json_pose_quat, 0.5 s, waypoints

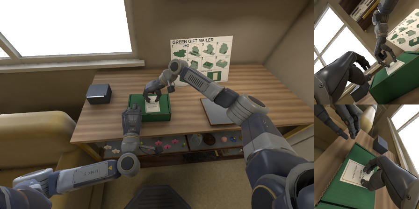R 572 -3 87, 1 2 -100, 13 99 2, 24, tips 16 27 124, 23 65 125, 6 66 125, -10 41 66, -22 39 59. L 458 70 135, 83 7 -55, -55 9 -83, 16, tips 15 -31 124, 23 -62 125, 6 -62 125, -10 -40 66, -21 -39 59. Base. Head -3 50. Camera 110 -4 598, 64 -3 -77, -5 -100 0
{"right": {"position": [0.572, -0.003, 0.087], "rotation": [0.003, 0.064, 0.998, 0.008], "gripper": 0.024, "thumb": [0.016, 0.027, 0.124], "index": [0.023, 0.065, 0.125], "middle": [0.006, 0.066, 0.125], "ring": [-0.010, 0.041, 0.066], "little": [-0.022, 0.039, 0.059]}, "left": {"position": [0.458, 0.070, 0.135], "rotation": [0.372, -0.605, 0.639, -0.296], "gripper": 0.016, "thumb": [0.015, -0.031, 0.124], "index": [0.023, -0.062, 0.125], "middle": [0.006, -0.062, 0.125], "ring": [-0.010, -0.040, 0.066], "little": [-0.021, -0.039, 0.059]}, "base": [0.000, 0.000, 0.000], "head": [-0.053, 0.871]}

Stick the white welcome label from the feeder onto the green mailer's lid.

{"right": {"position": [0.548, -0.003, 0.096], "rotation": [0.000, 0.063, 0.998, 0.008], "thumb": [0.015, 0.027, 0.125], "middle": [0.007, 0.065, 0.125], "ring": [-0.010, 0.040, 0.066], "little": [-0.021, 0.039, 0.058]}, "left": {"position": [0.459, 0.071, 0.134], "rotation": [0.374, -0.604, 0.637, -0.299], "gripper": 0.017, "thumb": [0.014, -0.031, 0.124], "middle": [0.006, -0.062, 0.126], "little": [-0.021, -0.039, 0.058]}}
